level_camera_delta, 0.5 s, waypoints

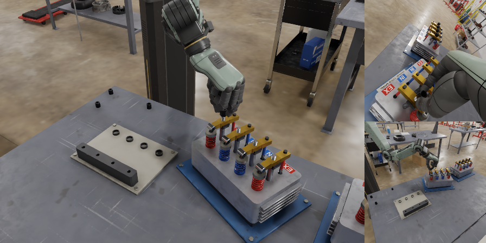R 105 492 693, 3 100 -1, 75 -3 -66, 4, tips 19 39 148, 21 70 150, 8 54 76, -14 51 68. Base. Camera 703, 0 61 79, 100 1 0

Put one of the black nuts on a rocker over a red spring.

R500510500500500500496t501509497i501491497m500500500r500500500 B500500500
